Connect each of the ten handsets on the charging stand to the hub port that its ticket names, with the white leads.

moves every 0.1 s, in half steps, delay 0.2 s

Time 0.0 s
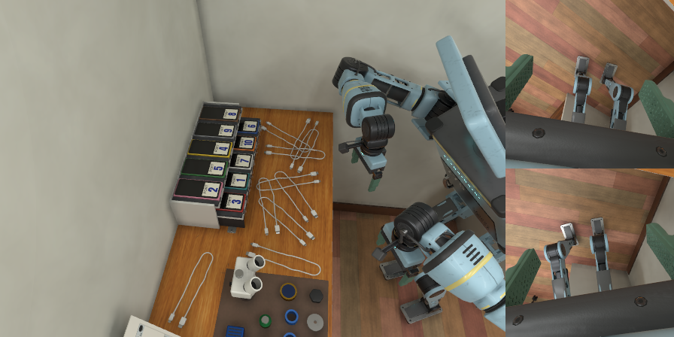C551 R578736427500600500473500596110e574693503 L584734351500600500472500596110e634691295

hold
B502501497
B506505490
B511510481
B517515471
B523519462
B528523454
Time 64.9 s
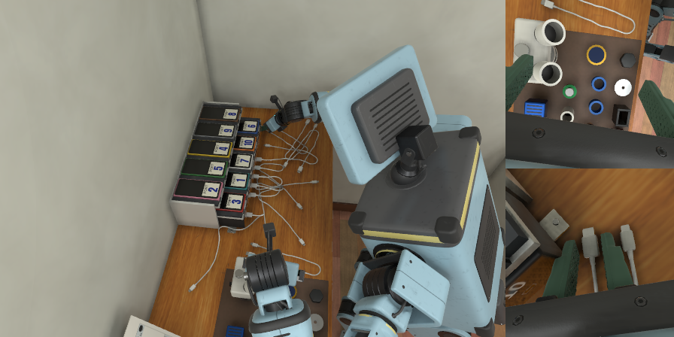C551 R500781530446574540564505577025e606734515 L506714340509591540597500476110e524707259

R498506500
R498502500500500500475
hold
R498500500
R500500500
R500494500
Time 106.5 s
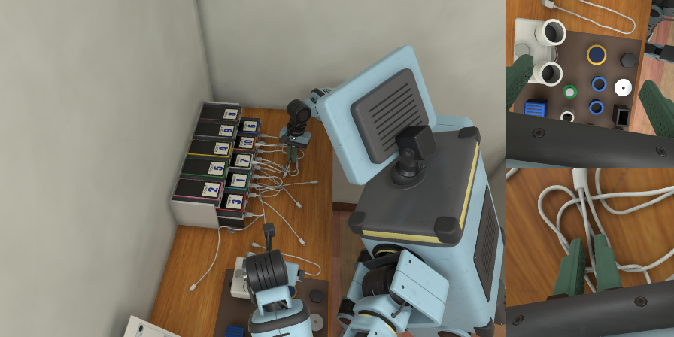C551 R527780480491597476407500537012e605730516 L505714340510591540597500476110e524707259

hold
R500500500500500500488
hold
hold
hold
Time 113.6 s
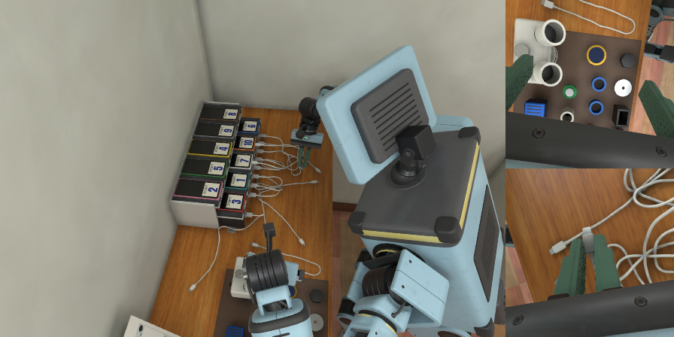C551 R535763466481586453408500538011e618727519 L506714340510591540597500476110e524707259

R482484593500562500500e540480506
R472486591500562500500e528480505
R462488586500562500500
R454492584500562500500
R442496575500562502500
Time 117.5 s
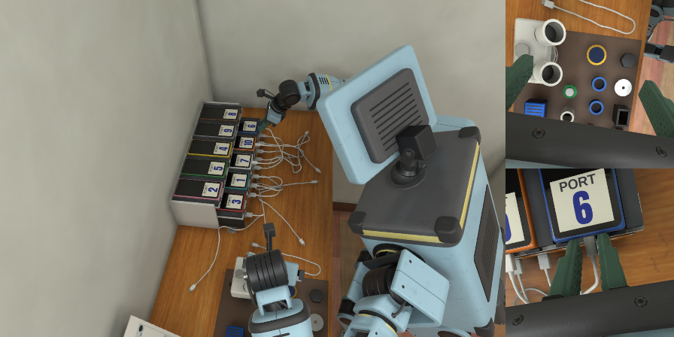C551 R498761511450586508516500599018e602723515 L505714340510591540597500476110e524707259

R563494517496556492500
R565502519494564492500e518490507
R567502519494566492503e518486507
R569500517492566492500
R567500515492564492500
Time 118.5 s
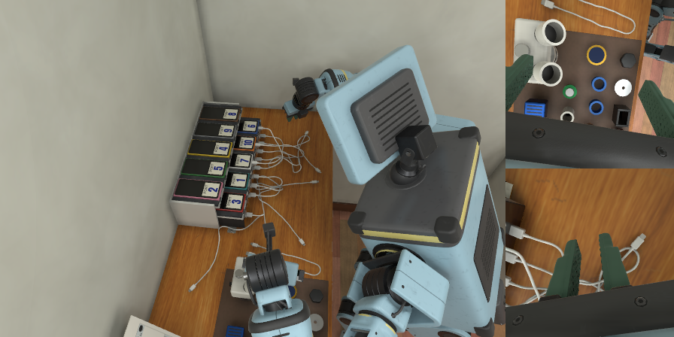C551 R533757519488593534595500531021e613720519 L506714340510591540597500476110e524707259

R538546506490566500500
R530556503490564500500
R526556503490560502500
R514536501494538502500
R506512500
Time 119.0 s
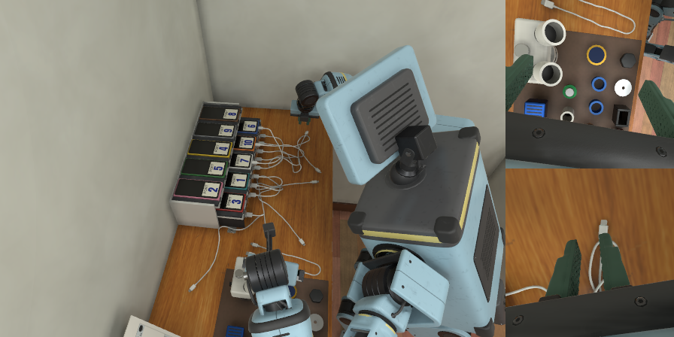C551 R544769520508596526596500471021e615725519 L506714340510591540597500476110e524707259

hold
hold
R504524500508504496500
R508546502516506493500
R506548500512504495500
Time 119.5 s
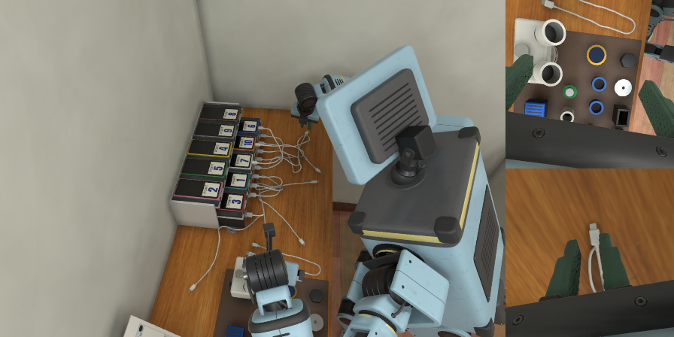C551 R545772520511596525591500459021e615727519 L506714340510591540597500476110e524707259

R502534500
R498520494
R494506492
R496504494
R498506496
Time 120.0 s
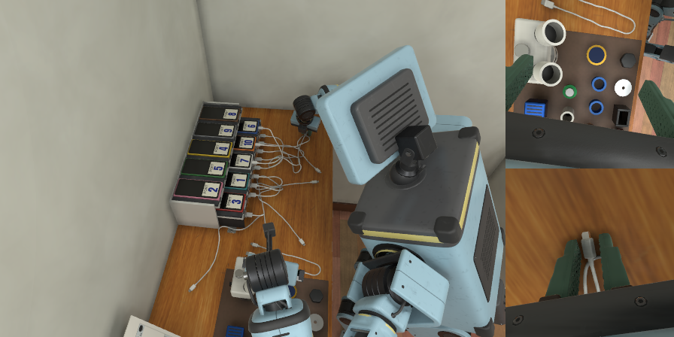C551 R546781520515594531590500457021e613730518 L506714340510591540597500476110e524707259

hold
hold
R496502492
R495500486
R491500482
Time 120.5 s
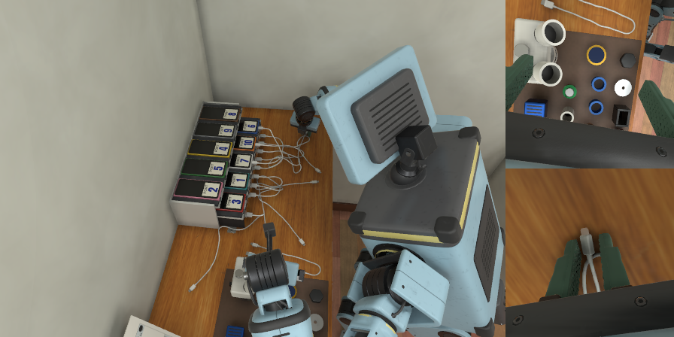C551 R546781519515594531590500457021e613730518 L506714340510591540597500476110e524707259

R489498481
R489498481
R491500486e488494497
R494500492
hold
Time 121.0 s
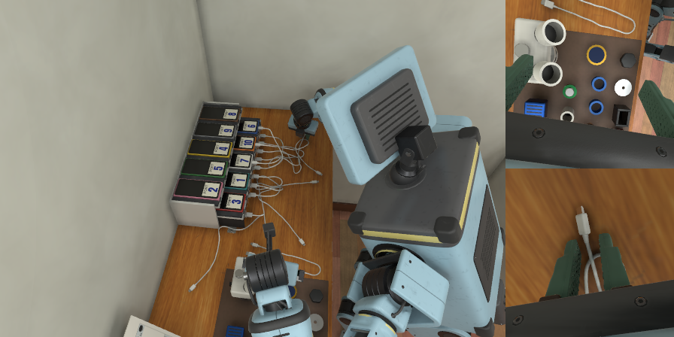C551 R543781514514594531590500457021e609731517 L505714340510591540597500476110e524707259

hold
hold
R500498504493506486493e480484497
R500496506489510475479e458470492
R498496504493506482500
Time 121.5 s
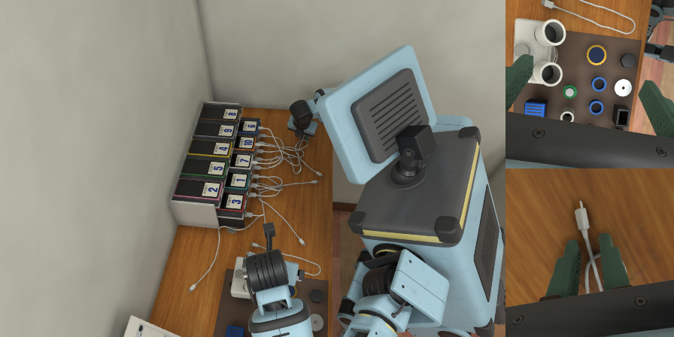C551 R543781514519594529589495456020e607729516 L506714340510591540597500476110e524707259

Re486488497
R502500502
R500500504500500502500
R500498510502490508500e520486509
R501496516505480516500e539480516
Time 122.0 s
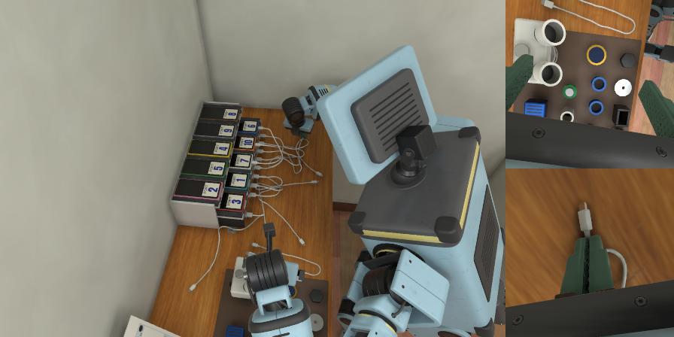C551 R543780515527593525588487453002e603725516 L506714340510591540597500476110e524707259

R503494518507476520500
R501496520505474522500
R499498520505474522500
R499500520505476522500
R501500518503476522500
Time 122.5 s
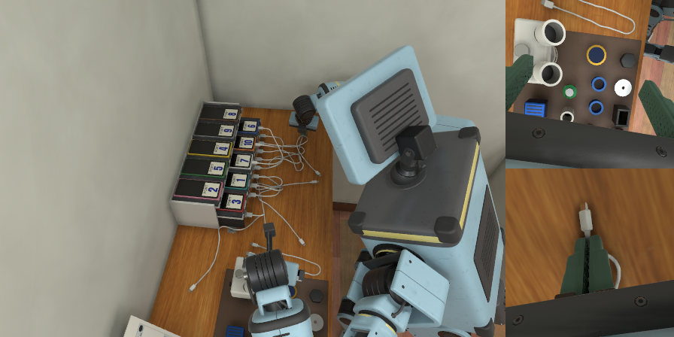C551 R543780520503594533596506474002e616723519 L506714340510591540597500476110e524707259

R501502518503476522500
R501504518503476522500
R501504516501478520510
R500502510499486512508
hold
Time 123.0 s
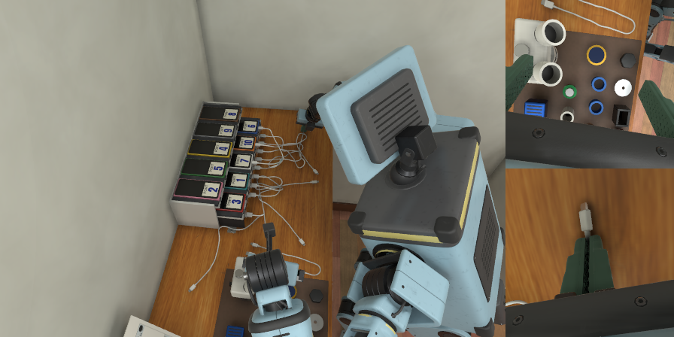C551 R543780525477591533596526496007e631723521 L506714340510591540597500476110e524707259

R500500500
R500496500500500500505
R502478504502502494500
R502462510507504486505
R499466514509508478500
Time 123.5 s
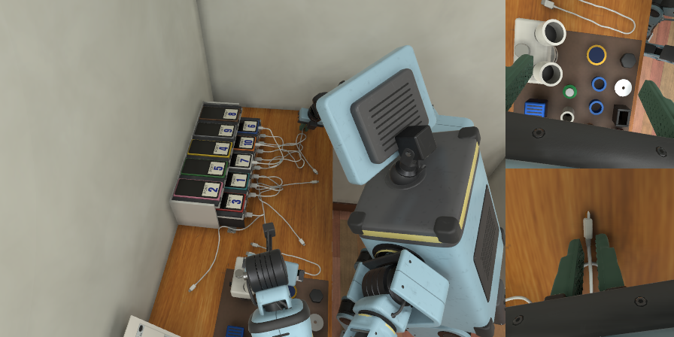C551 R544778526476591533597526497017e632722521 L506714340510591540597500476110e524707259

R501478516509510472503
R501484518511512471500
R503484518511512471500
R501488512507508482500
hold
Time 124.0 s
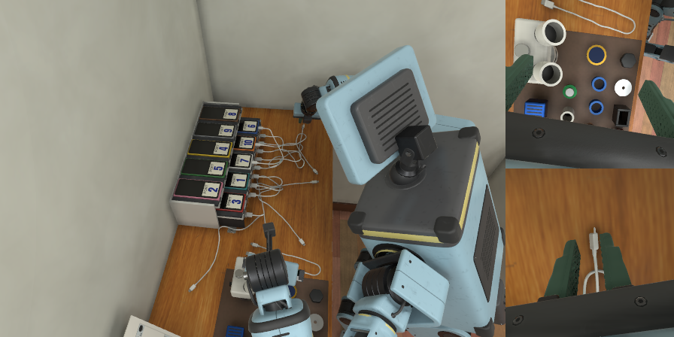C551 R544772530502591542599503490022e618720520 L505714340510591540597500476110e524707259

hold
hold
R502510494490506500503
R504520490480512501505
R505526488478512503500
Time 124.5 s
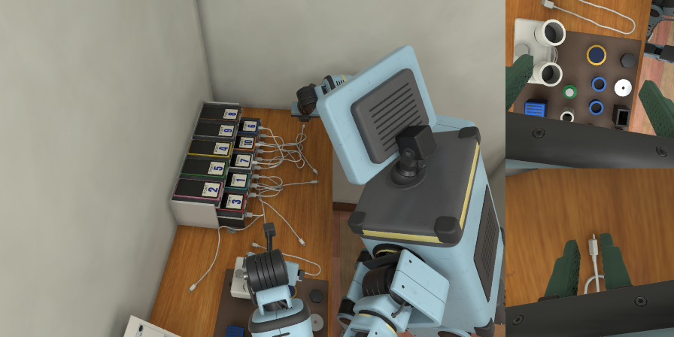C551 R544772530506591540599500487025e617720520 L506714340510591540597500476110e524707259

R504528490480512505500
R502530492486508503500
R502526496
R506516498
R512506499
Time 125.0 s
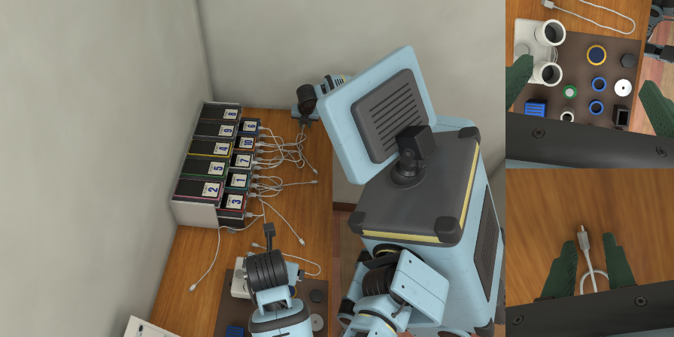C551 R545779528506596526598500479027e618723520 L506714340510591540597500476110e524707259

R516500497
R512496497498500500495
R498478500
R484460503
R484470503
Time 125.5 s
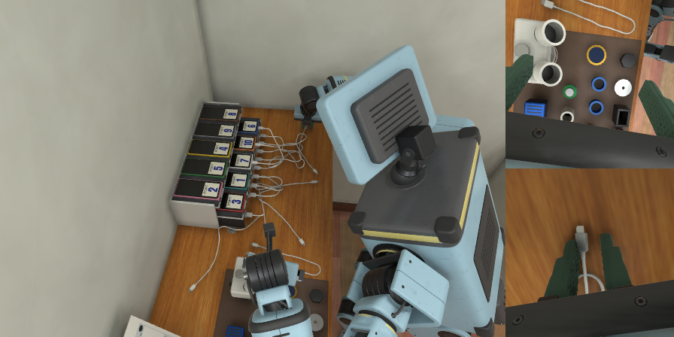C551 R547778527506597526598500479022e620723520 L506714340510591540597500476110e524707259

hold
hold
hold
hold
R504510510494514502478
R507520518490524504500
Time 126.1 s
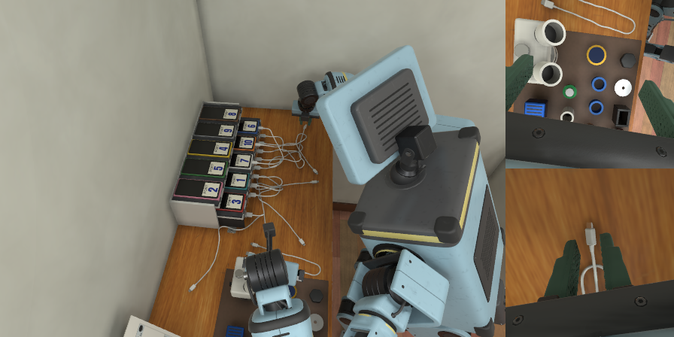C551 R545774528506597525598500479022e618722520 L506714340510591540597500476110e524707259

R505522514492516504500
R502518504
R504512498500502500500
R508508498
R508510498e508492502
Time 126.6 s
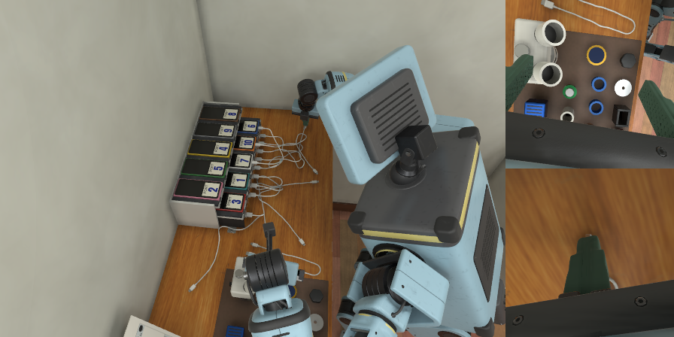C551 R546778530507598520595500468000e620724520 L506714340510591540597500476110e524707259

R508510498e508492502
Re506500500
R504500498
R500496500
R498490500502500500511
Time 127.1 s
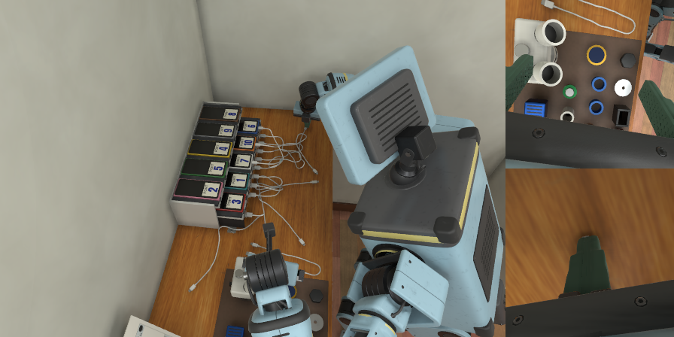C551 R548780530507598520594500467000e621723520 L506714340509591540597500476110e524707259

R496484496510500496500
R494484492518500493520
R490484490520500493500
R490484490520500493500
R496490494
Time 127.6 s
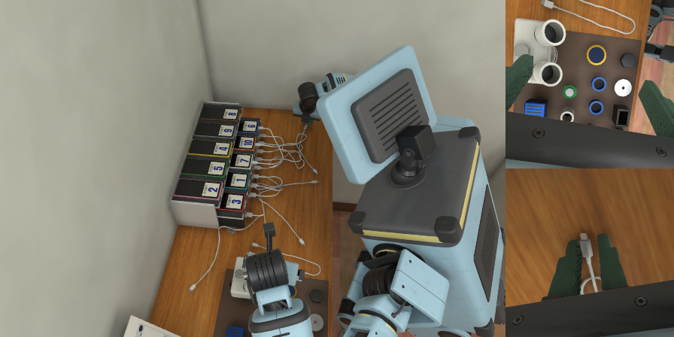C551 R547777529510595528594500467022e618722520 L506714340510591540597500476110e524707259

R500498498504500498500
hold
R500500500
R498500498498500498495
R494504490492506490500
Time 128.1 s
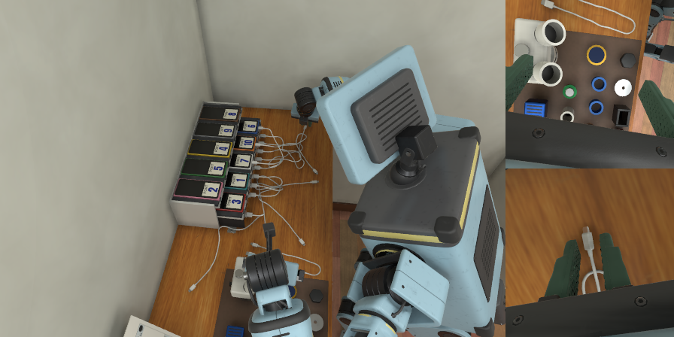C551 R547775528512593536594500467022e616722519 L506714340510591540597500476110e524707259

R489508483489512479495
R487512477487514473500
R489514477487512475500e439496481
R493520486491506486500e465490488
R496520496496502494500e482498493
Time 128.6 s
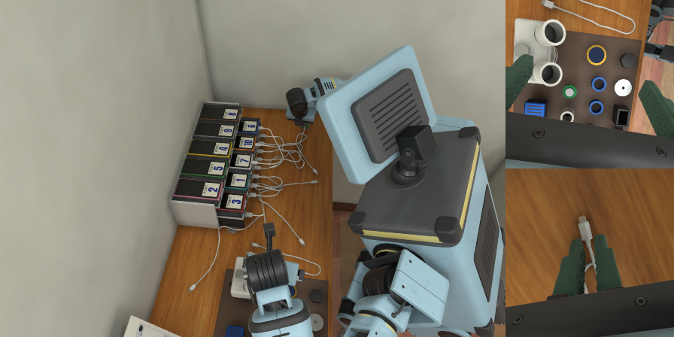C551 R544777524529592526590483460012e603723516 L505714340510591540597500476110e524707259

R500514500e496500498
hold
R500500500
R500500500500500502488
hold
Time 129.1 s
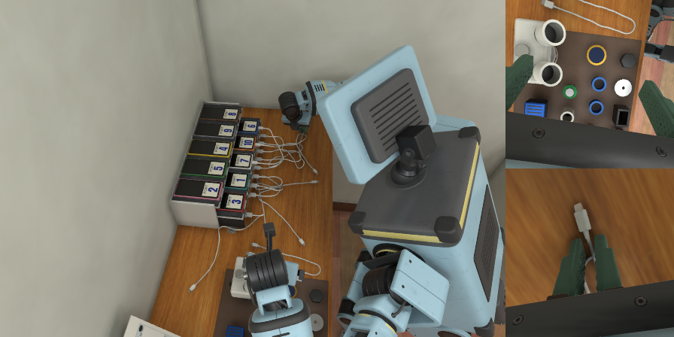C551 R544780523534591523588477459012e601722515 L505714340510591540597500476110e524707259

hold
hold
hold
R500498502504490510500
R498498506505478520500
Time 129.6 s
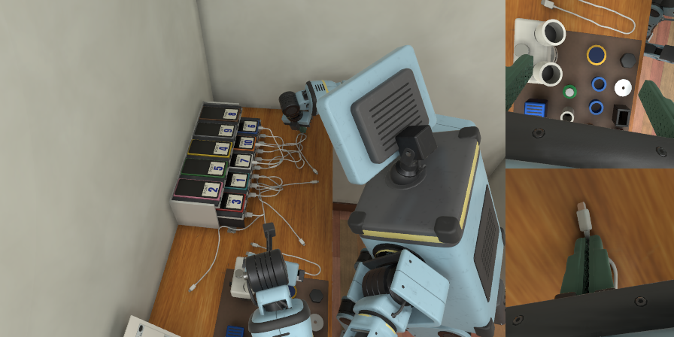C551 R544780523534591523588478459002e601722515 L505714340510591540597500476110e524707259

R500498506507474524500
R500498506507476526500
R498498504505476526500
R498498504503474526500
R496496504503474526500
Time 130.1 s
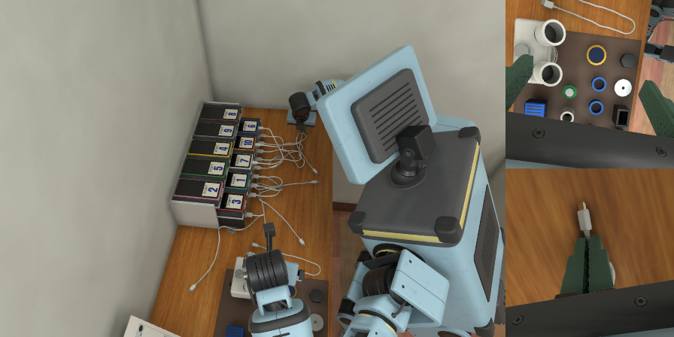C551 R543780524510594532597498477002e615721519 L506714340510591540597500476110e524707259

R496494502503474526500
R498496502503474526500
R498496502501476526500
R498496502499474526500
R498496500499472526500
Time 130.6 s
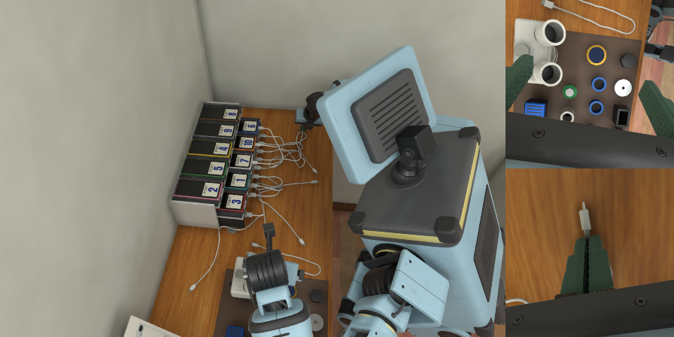C551 R542779525479592533598522501002e631722521 L505714340510591540597500476110e524707259

R496496498497472526500
R496496498495472522500
R494498498495470520500
R494500498495468518500
R494500500493466512500
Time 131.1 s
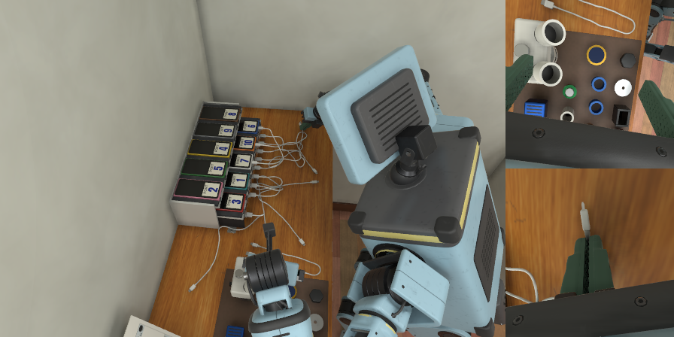C551 R541778524451585521587543525002e645721520 L506714340510591540597500476110e524707259

R492502498494464506500
R490504498496464500500e494496502
R488508497498464496500e482498503
R488508499498464494500e472500505
R492508498498466492510
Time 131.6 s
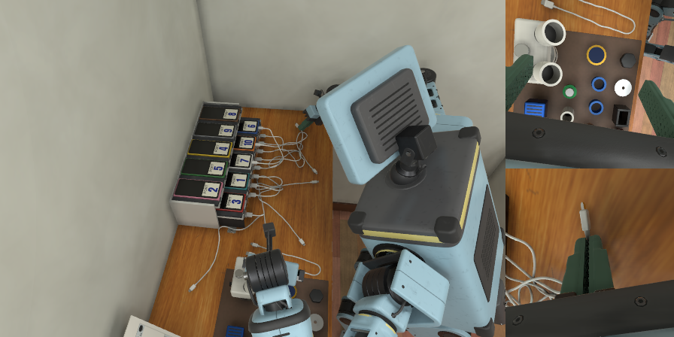C551 R539778524442582499571551548002e646720520 L506714340510591540597500476110e524707259

R494502498500478496509
R498500500500492498500
hold
R500500500500500498505
R498484502508502496500
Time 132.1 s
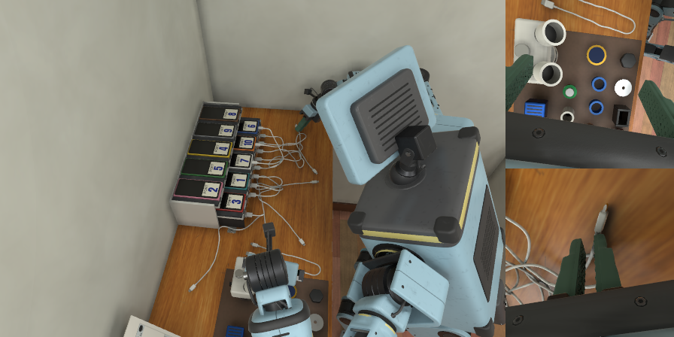C551 R538780523447584487562549561011e642721521 L506714340510591540597500476110e524707259

R498470506516506493507
R496472508525508489500
R494484508529508487507
R492490508529510487500
R494490510529512487500
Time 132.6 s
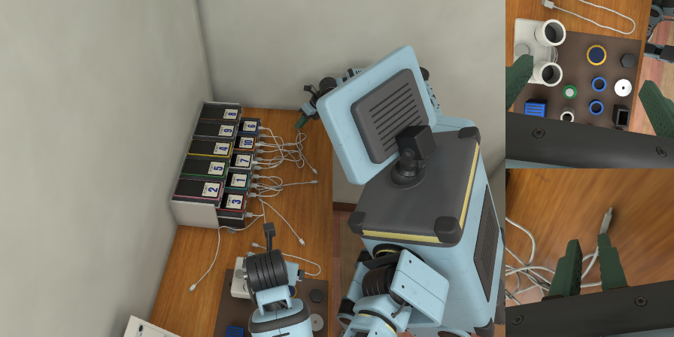C551 R537775525453588501568536564019e639719521 L506714340510591540597500476110e524707259

R494492508529512487500
R494492508529512487503
R494490508529512487500
R494490508527512489500
R496494506516508495500
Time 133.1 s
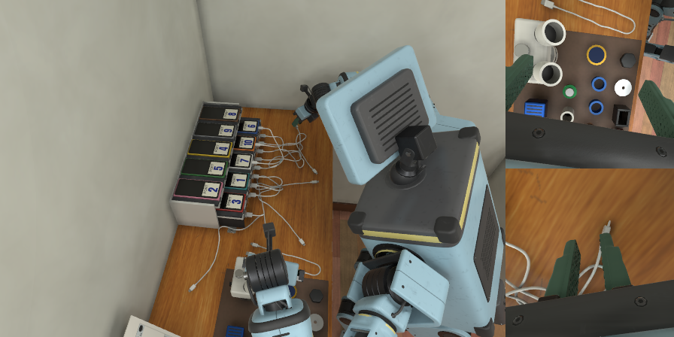C551 R535772527465589530577509563022e629718521 L506714340510591540597500476110e524707259

R500498502506504498500
hold
hold
R502506496496514496497
R506512492490530494500
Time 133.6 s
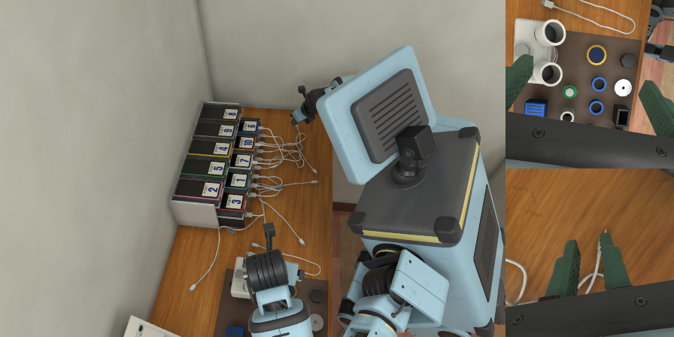C551 R535771528470587540581500559022e626718521 L506714340510591540597500476110e524707259

R510516490488536493500e470498497
R510518490490536496494
R508520490490536496500
R508526490488534495500
R506530492492522498500
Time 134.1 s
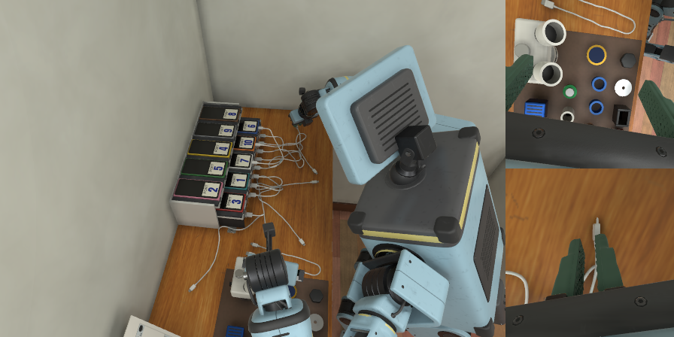C551 R537775526485591539594500534013e618719520 L506714340510591540597500476110e524707259

R504532496496510500487
R500520500
hold
hold
R504502500500502498500
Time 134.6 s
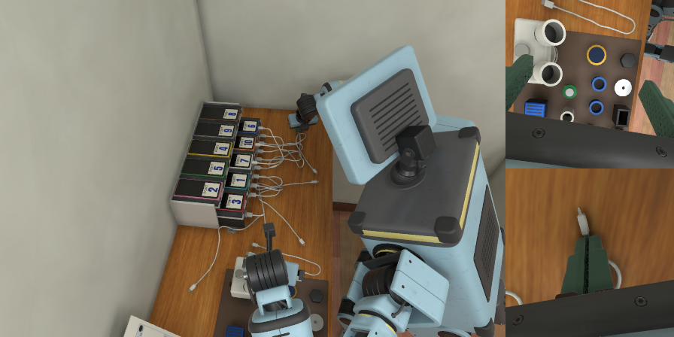C551 R538781524492593536598500520002e617721520 L506714340510591540597500476110e524707259

R522498495500524498500
R543496488500546500500
R553498486500556500500e510494502
R555498487500558500500
R555498485500560500500
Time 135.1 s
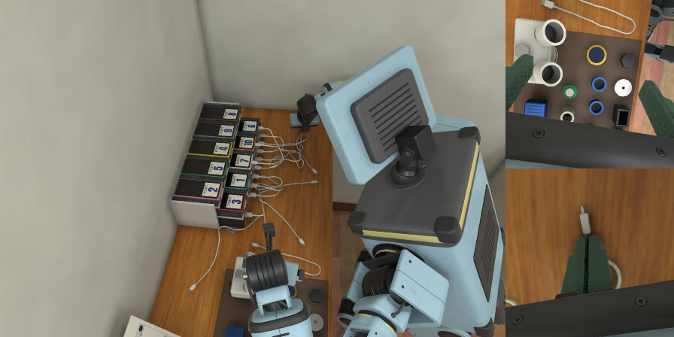C551 R544780523501593537600500498001e618721520 L505714340510591540597500476110e524707259

R553502482500560498500
R551504484500558498500
R547506486500552500512
R530504491498532500500
hold
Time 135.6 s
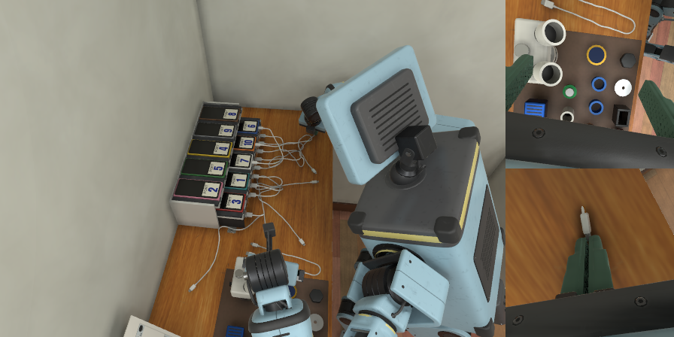C551 R558780518520593532584500445000e621723520 L505714340510591540597500476110e524707259

hold
R500500500
R500484502
R504466506500500500508
R509456514
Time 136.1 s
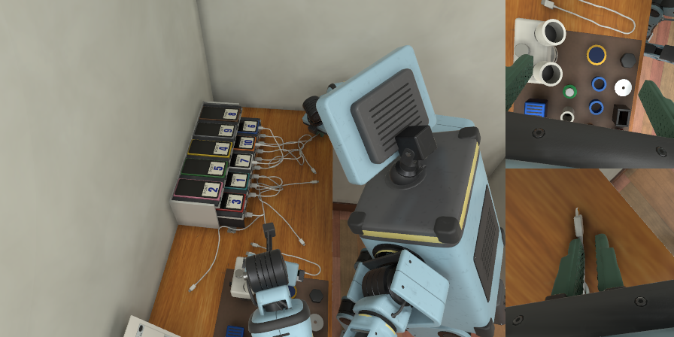C551 R561780517523593529578500438013e622723520 L505714340510591540597500476110e524707259

R517458519e518478503
R511474515e514482503
R504492506
hold
hold
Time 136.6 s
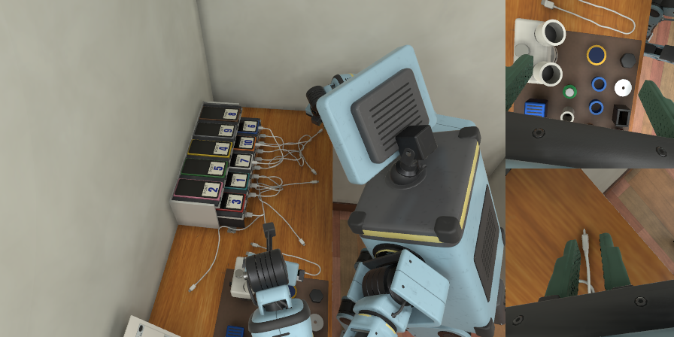C551 R563771521523593529578500437022e625719521 L506714340510591540597500476110e524707259

hold
hold
R488508491500506500490
R477516481502512500485
R471522477502514498500
R475522481500514498495
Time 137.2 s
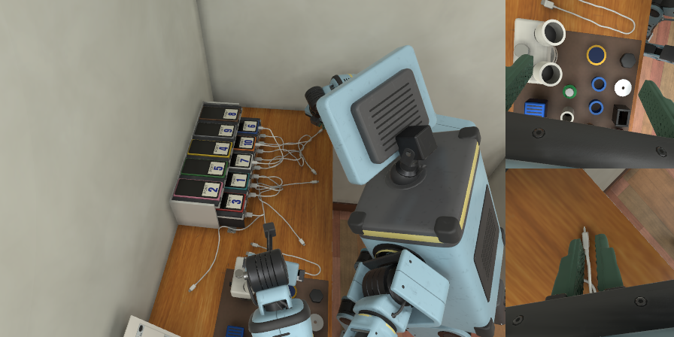C551 R561773519525593528575500434003e622720521 L506714340509591540597500476110e524707259

R483526485500510500500
R490528492
R496526498
R500518500
R500510500
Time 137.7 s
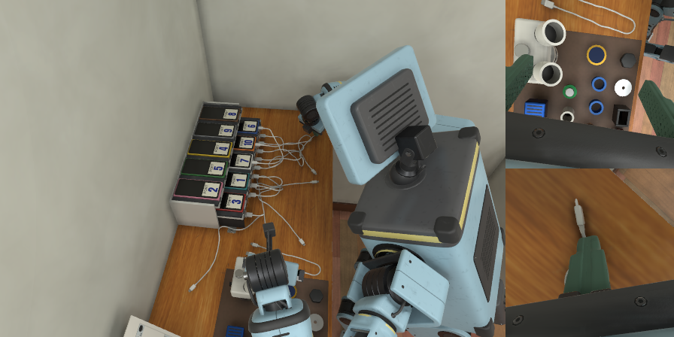C551 R557780516527592527570500429000e616723519 L506714340510591540597500476110e524707259

hold
R496504504
R492504508
R489504512
R491504512
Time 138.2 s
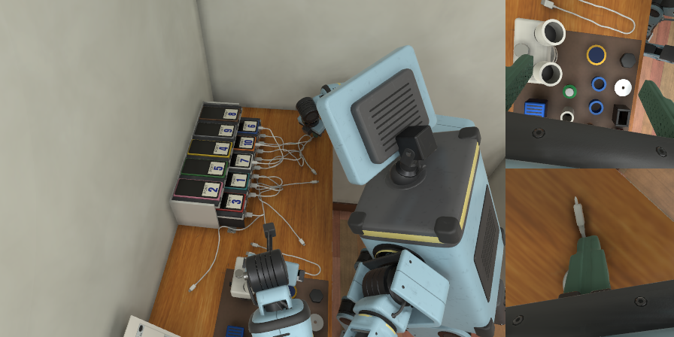C551 R556781516527592527570500429000e615724519 L506714340510591540597500476110e524707259

R494504508
hold
hold
hold
R502484504500502500511
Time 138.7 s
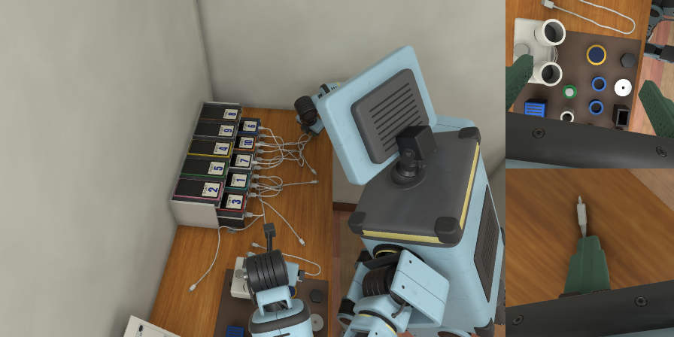C551 R555781517527592527570500429000e615724519 L506714340510591540597500476110e524707259

R506468508500502500522
R517466519
R529478527500500502500
R521488519
R508496506e510488502
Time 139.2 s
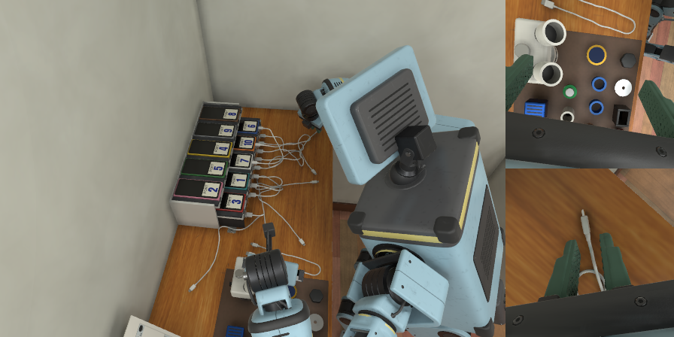C551 R558775521527593527570500428022e619721520 L505714340510591540597500476110e524707259

Re498492500
hold
hold
hold
hold
R500502502487502511500
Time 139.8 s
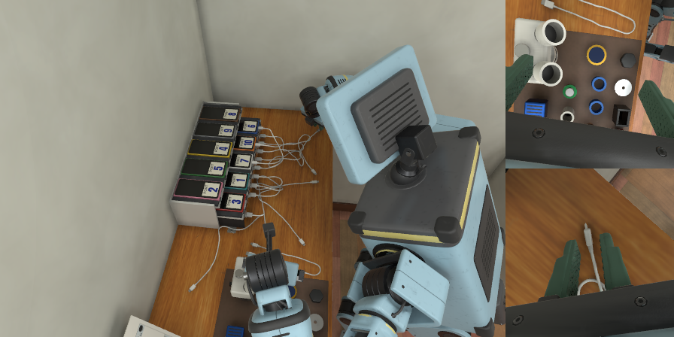C551 R559774522527593527570501428022e620720520 L506714340510591540597500476110e524707259

R500506504477502523500
R502506504473502527500
R502506502473500527497
R500506502475500529500
R500506502475502529500
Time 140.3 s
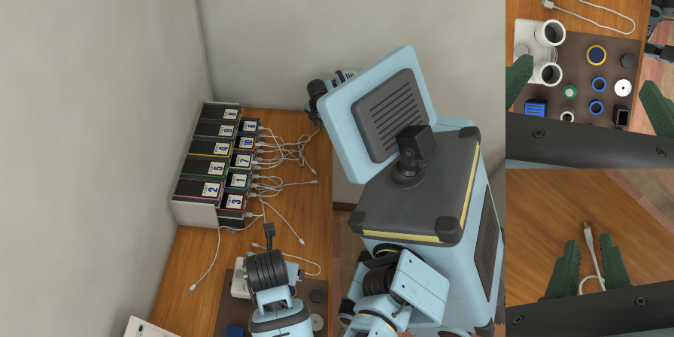C551 R560775523509599508569499427019e631721521 L506714340510591540597500476110e524707259

R500508502473502527500
R500512504475502525500
R500522502483500517500
R500528500494500510500
R500520500
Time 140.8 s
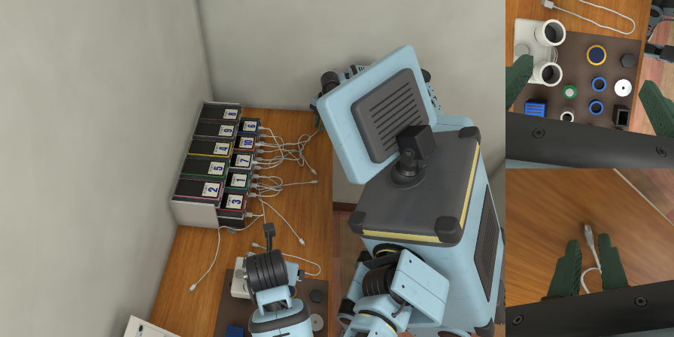C551 R560779523486598487568499427019e643721520 L506714340510591540597500476110e524707259

hold
hold
R500500500500500500481
hold
hold
